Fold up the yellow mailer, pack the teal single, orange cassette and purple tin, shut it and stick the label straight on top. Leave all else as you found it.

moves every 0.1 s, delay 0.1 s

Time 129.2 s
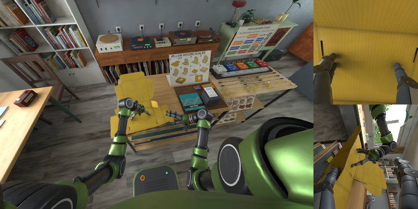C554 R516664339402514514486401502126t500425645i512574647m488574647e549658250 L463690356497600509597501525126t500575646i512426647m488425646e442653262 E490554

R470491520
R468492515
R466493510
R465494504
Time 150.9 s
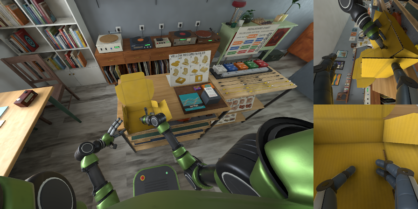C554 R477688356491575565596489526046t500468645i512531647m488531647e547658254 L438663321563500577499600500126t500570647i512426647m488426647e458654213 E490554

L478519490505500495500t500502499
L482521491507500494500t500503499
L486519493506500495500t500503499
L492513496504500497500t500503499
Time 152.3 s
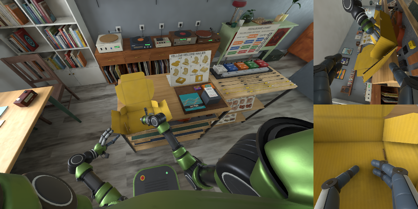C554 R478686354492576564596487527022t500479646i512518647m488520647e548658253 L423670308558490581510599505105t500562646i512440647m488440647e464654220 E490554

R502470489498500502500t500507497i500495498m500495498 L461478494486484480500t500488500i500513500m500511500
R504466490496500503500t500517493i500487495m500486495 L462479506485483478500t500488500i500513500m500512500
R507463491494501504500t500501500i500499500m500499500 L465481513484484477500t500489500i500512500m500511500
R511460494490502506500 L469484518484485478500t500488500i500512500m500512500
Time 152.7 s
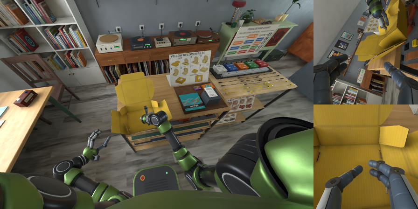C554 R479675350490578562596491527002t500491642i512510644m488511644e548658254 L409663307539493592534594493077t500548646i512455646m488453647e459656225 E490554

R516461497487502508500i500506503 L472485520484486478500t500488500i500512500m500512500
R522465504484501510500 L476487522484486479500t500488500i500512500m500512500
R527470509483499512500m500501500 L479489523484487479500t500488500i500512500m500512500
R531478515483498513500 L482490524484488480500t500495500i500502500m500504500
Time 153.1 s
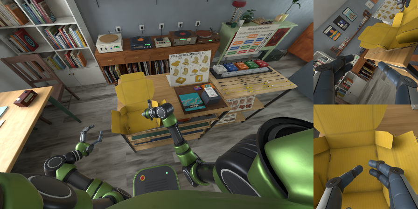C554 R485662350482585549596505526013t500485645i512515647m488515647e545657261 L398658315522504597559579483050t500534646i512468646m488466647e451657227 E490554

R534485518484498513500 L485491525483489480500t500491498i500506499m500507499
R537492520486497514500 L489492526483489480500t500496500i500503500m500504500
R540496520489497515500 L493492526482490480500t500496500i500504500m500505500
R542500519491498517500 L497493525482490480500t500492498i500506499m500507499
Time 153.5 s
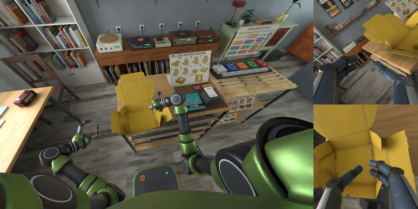C554 R496657356466589531593527526013t500484645i512515647m488515646e546656271 L393656324511521597579557479035t500526645i512474646m488473647e442658231 E490554

R543503519493499518500 L500493525481491480500t500481493i500514496m500515496
R544507517494500519500 L504494525481491481500t500501500i500500501m500501500
R544510516496501519500 L508494526480491481500
R543514514498502520500 L512494526479492482500t500511504i500493502
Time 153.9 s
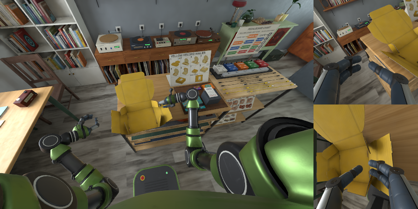C554 R513659363444579522582552524013t500484645i512515647m488515646e552655275 L393654335508544590594527478024t500520644i512479646m488480646e434657238 E490554

R541518512500504520500 L516493525478492482500
R538523509501506520500 L520493524477493483500
R533527506502507519500 L524494524476493483500
R524531503502507516500 L530494523475494484500
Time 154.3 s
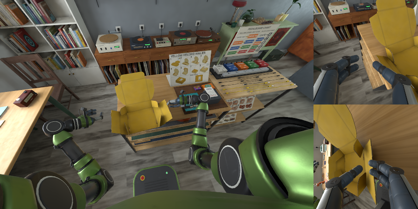C554 R525665367429565525570569520013t500484645i512515647m488515646e556655273 L399652343511563577598504482031t500525645i512476646m488477646e426655248 E490554

R515532500502506512500 L534495523474494484500
R506530498502505508500 L539498522472494485500
R501527496 L542503521471495487500
R496523495501502502500 L540512517474497490500
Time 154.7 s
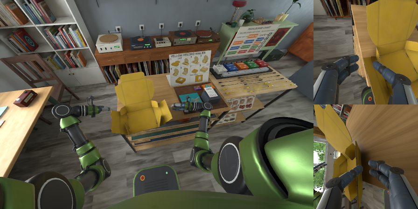C554 R530677367421553533560578517013t500484645i512515647m488515646e556656271 L413652352521584550598479494032t500525645i512476646m488477646e423652261 E490554

R494520494 L535520513478499494500
R495513495 L524526507485501497500
L514527502491502500500
L506519499
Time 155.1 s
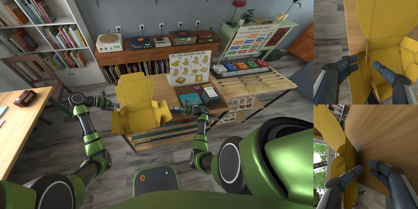C554 R528682366421552533559579517013t500484645i512515647m488515646e555656269 L423659355526591532596473500032t500525645i512476646m488477646e424650266 E490554

hold
L500502499
hold
hold
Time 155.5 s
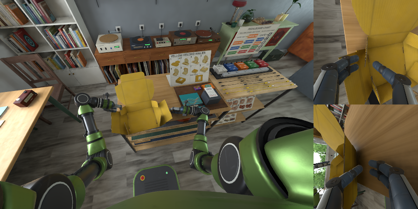C554 R528682366421552533559579517013t500484645i512515647m488515646e555656269 L424663355526592530596473499032t500525645i512476646m488477646e425650266 E490554

L500499499
hold
L500498498
L500498498
L500498498
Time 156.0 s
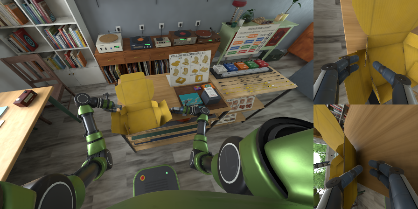C554 R528682366421552533559579517013t500484645i512515647m488515646e555656269 L424663355526592530596473499032t500525645i512476646m488477646e425650266 E490554

hold
hold
R497499500499500502500t500495500i500504500m500504500 L504509502t500496500i500504500m500504500
R495500501499500504500t500487500i500513500m500512500 L507519505500499501500t500495500m500505500
R494500501498500505500t500483500i500517500m500516500 L509526507t500495500i500505500
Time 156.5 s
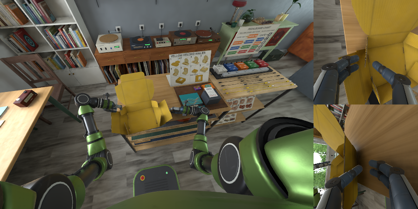C554 R527682366420551533558580516021t500480645i512518647m488519646e555656269 L425666356525592530596474500027t500522645i512478646m488479647e426650265 E490554

R494500501499500505500 L508525507t500495500i500505500m500505500
R494500501499500505500m500508500 L506521506t500495500i500504500m500505500
R493499501499500506500 L504516504t500495500i500504500m500505500
R493499501498501506500 L502509502t500495500i500505500m500505500
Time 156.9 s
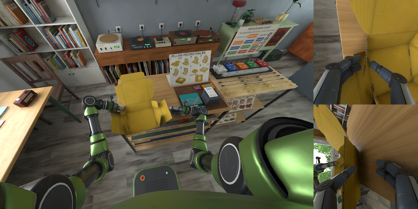C554 R525682367417546532552584515047t500467645i512532647m488531647e555656270 L427674358524592530597474500016t500516645i512483646m488484647e427651264 E490554

R493500501498501505500 L501505500t500495500m500505500
R493500501499500505500 L501502500t500495500i500505500m500505500
R493500501499500505500 Lt500495500i500505500m500505500
R490499499499500505500m500502500 Lt500495500i500505500m500505500
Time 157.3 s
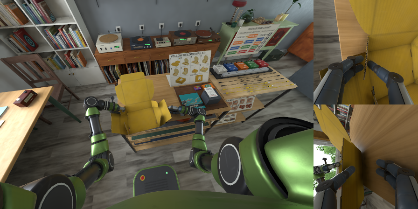C554 R522682368415541531547587513047t500467645i512532647m488531646e555656271 L427675359524592530597474500005t500511645i512488647m488490647e427651265 E490554

R486498497499500505500 L500499499t500495500i500505500m500505500
R483497494499500505500 L504500496502497504500t500499500i500505500m500501500
R482496494499500504500 L508501493503494508500t500499500i500501500m500502500
R483494494499500504500m500502500 L514503489505490513500t500488494i500508496m500510495
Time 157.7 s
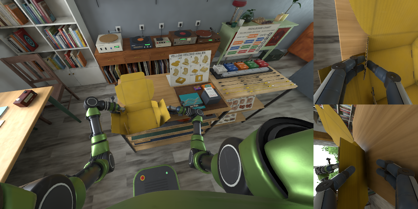C554 R517681366412537531542590511048t500467645i512532647m488532646e554656269 L429675358520593532598478503000t500509646i512492647m488491647e429652262 E490554

R484492495499499503500m500501500 L517505488506487515500t500477486i500516491m500519490
R485491495499499503500 L518507487508485515500t500470480i500522487m500525486
R485491495499499503500m500499500 L517508487508485513500
R486493495499499503500 L514511486509488510500t500473482
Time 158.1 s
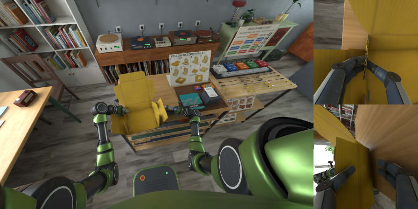C554 R511678365411534529538592510048t500467645i512532647m488533646e552656267 L434678354497591541598495519000t500506644i512493645m488492647e436656249 E490554

R487494496 L511513486510491508500i500521489
R488494497499499502500 L507515486510495505500
R489495497 L505516487510498504500
R490495497499499502500t500499501 L503516488508500502500
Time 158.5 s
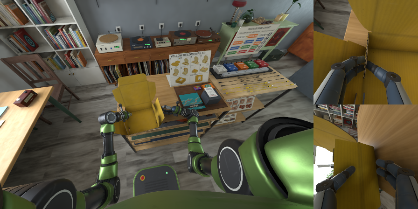C554 R507676364410532528536593510048t500467645i512532647m488532646e551657267 L436681351485584552596500527000t500506644i512493645m488492647e440658235 E490554

R490496496 L503516490506500502500
R493496497500499501500 L502514493
R496498498 L501512496t500474483i500521490m500526485
hold
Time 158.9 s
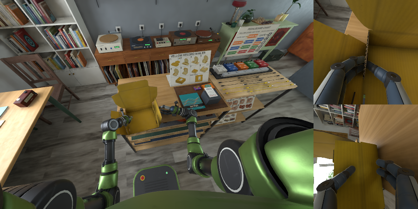C554 R504675363409531527535593510048t500467646i512532647m488532646e551657266 L437685349483580558596500527000t500506644i512492645m488492647e441658228 E490554

hold
Rt500498500
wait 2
R490497497499498501500t500493499i500505499m500505500
R481494494498496501500t500493499
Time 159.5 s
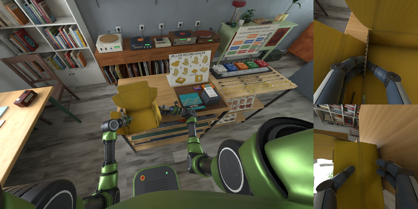C554 R504675363409531527535593510049t500466646i512532647m488532646e551657267 L437685349483580558596500527000t500506644i512492645m488492647e441658228 E490554

R476493493498495501500t500493499i500504500
R478495493498495500500t500495500
R481497494499496498500
R484499495500497495500 L500505499498501499500t500475485m500527484
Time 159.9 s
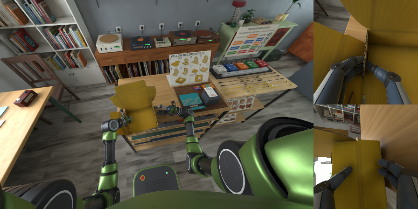C554 R497673361407531521533594509060t500459645i512537647m488536646e550657267 L437685349483580558596500527000t500505643i512491645m488492647e441658228 E490554

R485500496502498489500
R486501496504499483500t500501501
R488502497506500478500t500502501
R489502497506500476500
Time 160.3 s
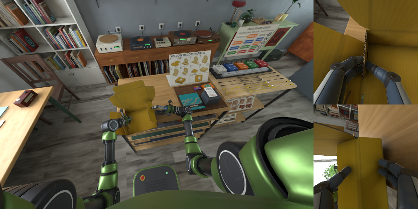C554 R492673360411542520545588513061t500459645i512537647m488537646e549657265 L437685349483580558596500527000t500505644i512491645m488492647e441658228 E490554

R490502497507500476500t500503500i500497500m500497500
R491503497507500476500t500505500i500495500m500495500 L500505499
R492504497506500476500t500505499i500495499
R492504497506500476500t500505499i500495499m500494499
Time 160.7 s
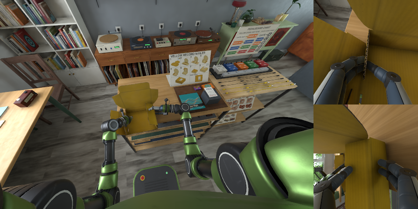C554 R490675359427564524568571519056t500462645i512534647m488536646e548657264 L437685349483580558596501527000t500506644i512492645m488492647e441658228 E490554

R492505497506500477500t500506499i500496499m500494499
R493505497506500478500t500504500m500495500 Li500521491m500528483
R494505497505500480500t500502500i500499500
R495505498505500483500t500500501i500500501m500497501
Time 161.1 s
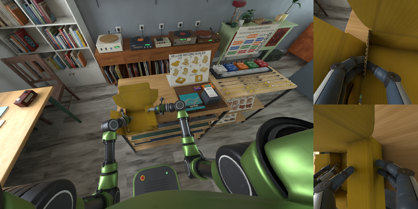C554 R488676359446579529584548523049t500466645i512530646m488534646e547657263 L437685349483580558596501527000t500506644i512492645m488492647e441658228 E490554

R496505498504500487500i500501501m500498500
R497505498502500490500t500498501
R498504499501500494500
Rm500499500
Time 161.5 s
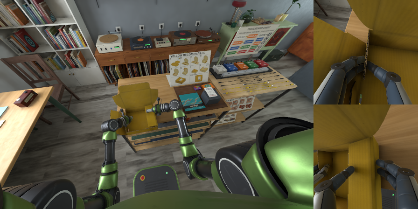C554 R487677359459585533591534525051t500465645i512532647m488533646e546657264 L437685349483580558596501527000t500506644i512492645m488492647e441658228 E490554

R499503499t500499500
Ri500501500
hold
Rt500499500 Lt500481489i500516493m500522487
L500502499t500493497i500506498m500508496
L500500499t500501500i500499500m500499500
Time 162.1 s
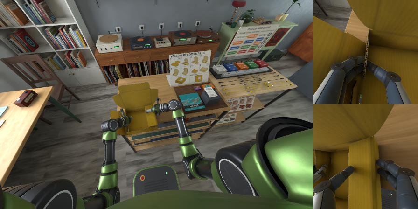C554 R487677359460585533591533525052t500464645i512533647m488534646e546657264 L437685349484580558596501527000t500506644i512492645m488492647e441658228 E490554

Lt500502500i500498500m500498500
R500503499500500499500 L500499499t500503500i500497500m500497500
L501495496t500504500i500496500m500496500
L501489492t500507500i500494500m500494499
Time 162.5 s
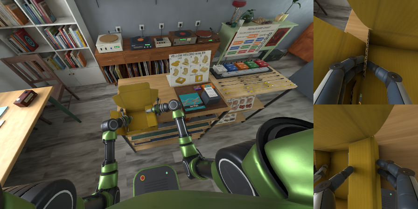C554 R487677359460585533591533525053t500463645i512533647m488534646e546657263 L437685348484581557596500527003t500509644i512489645m488489647e441658228 E490554

R500502499 L503483487t500506501i500495501m500496499
L503477484i500498501
L501470484500500498500
L497463486499499496500
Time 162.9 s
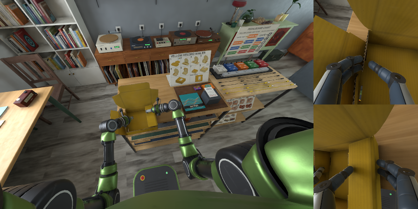C554 R487677359460585533591533525053t500463645i512533647m488534646e546657263 L438679344484581557596500526014t500515645i512485646m488484647e441658225 E490554

L491454488498499489500m500501500
L486449490496500482500
L476451494494501475500
L467459497493503470500
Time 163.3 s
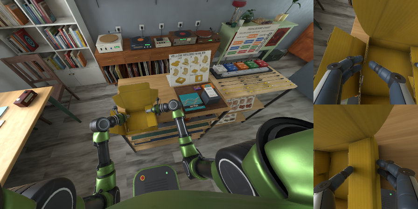C554 R487677359460585533591533525053t500463645i512533647m488534646e546657264 L435663340497584554595486527013t500515645i512485646m488485646e440658233 E490554

L456473498495506466500
L447486496498507465500
L439501493504505464500
L436513489509502465500
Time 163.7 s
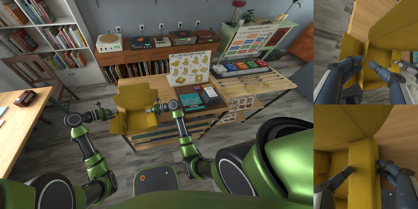C554 R487677358460585533591533525053t500463645i512533647m488534646e546657263 L418654339539577549581445522013t500515645i512485646m488485646e430656245 E490554

L441529486513498466500
L451541485515495470500
L470549487513493477500
L488551490510493485500
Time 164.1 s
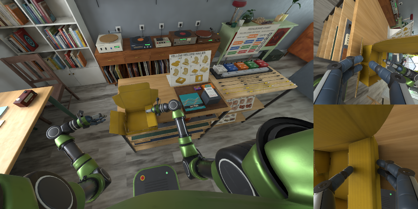C554 R487677358460585533591533525053t500463645i512533647m488534647e547657263 L401664335561551561556418513013t500515645i512485646m488485646e425656244 E490554

L504545494506495492500
L511536497
L510522498
L506510499
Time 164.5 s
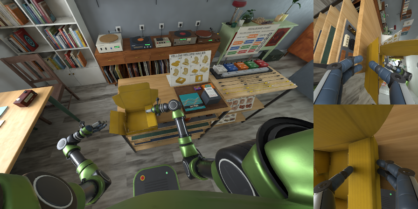C554 R487677358460585533591533525054t500462645i512533647m488534647e546657263 L401679333562539567546412509013t500515645i512485646m488485646e427656243 E490554

hold
hold
hold
R501502493499503501500t500506499i500496499m500495499 L511503501500499500500t500509500i500491500m500491500
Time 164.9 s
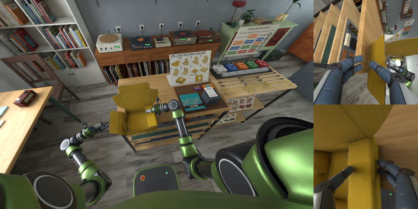C554 R487677358460585533591533525054t500462645i512533647m488534647e546657263 L402680333562540567546412510013t500515645i512485646m488485646e427656243 E490554

R502502488499506503500 L522506503500499499500t500517500i500484500m500484500
R504502488499505505500 L531505504501499497500t500515500
R505501494499503505500t500506500i500496500m500495500 L533499505501500495500m500490500
R505501499499501504500t500507500i500496500m500494500 L533493506501501494500t500504500
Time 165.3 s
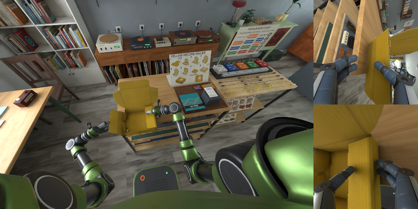C554 R488678356458584534591537520047t500466644i512529646m488531646e548658258 L411682335563538568543410509043t500531645i512471646m488471647e432657240 E490554

L532489507501502493500
Ri500497500 L532488507501502493500
R501501499i500497500m500495500 L531488506500503494500t500501500
Rt500505500 L529489505500504495500
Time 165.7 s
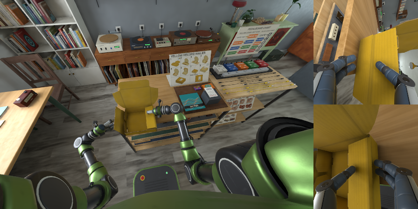C554 R488678356456583534590539520042t500468645i512527646m488529646e548658258 L422678337567532567536407508045t500532645i512469646m488469647e436658237 E490554

L526491505499504496500
Rt500505499i500497499m500495499 L524493505499505498500t500502500
Rt500504499 L521495505499505499500
Rt500503500i500499500 L519496504499504501500
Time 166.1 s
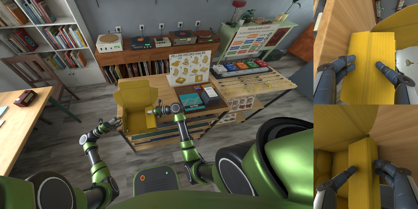C554 R488678356456583534590539520040t500470645i512526646m488528647e548658258 L431675339572531562534406507045t500531645i512469646m488469647e437658237 E490554

Rt500501500m500497499 L516498503498503504500t500502501
L515499502497502511500
Rt500499500i500499500m500497500 L512500502496501517500t500503501
L511501502495500521500
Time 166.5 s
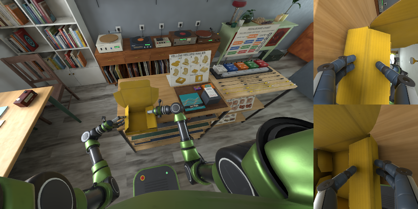C554 R489678356457583534590539520042t500470645i512528647m488530647e548658258 L435675340570540559544410509047t500532645i512469646m488466647e438658236 E490554

Ri500499500 L510501501495500523500m500504500
L510502501495500524500m500505500
L509503501495500524500
L509503501495500524500m500504500
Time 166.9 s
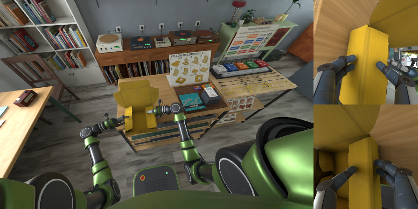C554 R489678356457583534590539520043t500469645i512528647m488531647e548658258 L438676341555562556567427514048t500533645i512469646m488468647e440658233 E490554

L508504501495500524500m500504500
Rt500499501 L508504500495500523500
L507505500495500523500t500500501
L507505500494500523500
